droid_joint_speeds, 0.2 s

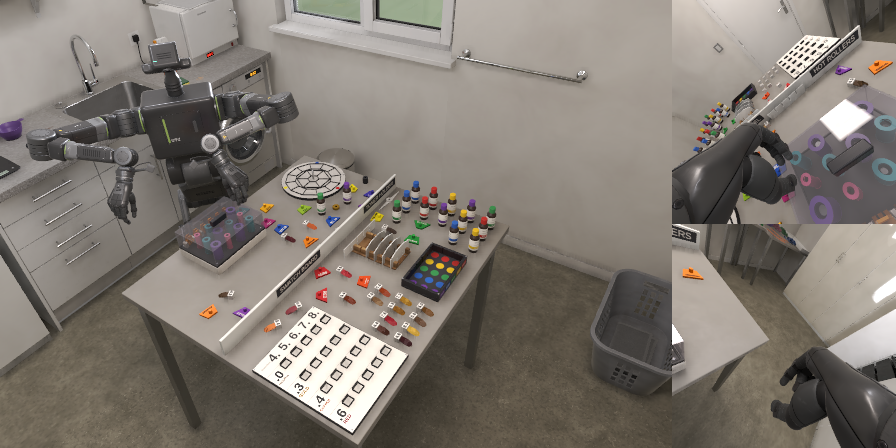R joints 110 54 -109 130 -120 89 -75, 418 -234 157, 1 0 -100, 88 -48 0, 12, tips 15 27 124, 15 66 125, 6 43 74, -10 40 66, -21 39 60. L joints 110 34 -106 115 69 -96 117, 457 153 175, 0 0 -100, -80 -60 0, 20, tips 15 -29 124, 24 -64 126, 7 -64 125, -10 -40 64, -22 -40 57. Torso joints 337. Base. Camera 2068 181 1313, -76 16 -63, 25 97 -6

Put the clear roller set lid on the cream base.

[0.00, -0.01, -0.01, -0.01, 0.00, 0.01, 0.00, 0.87, 0.000, 0.000, 0.000, 0.000, 0.000, 0.000, 0.000, 0.000, 0.000, 0.000, 0.000, 0.000, 0.000, 0.000, 0.000, 0.07, 0.78, -0.11, 0.59, -0.24, 0.14, -0.31, 0.79, 0.000, 0.000, 0.000, 0.000, 0.000, 0.000, 0.000, 0.000, 0.000, 0.000, 0.002, 0.007, 0.000, 0.000, 0.000, 0.002, 0.000, 0.000, 0.00]
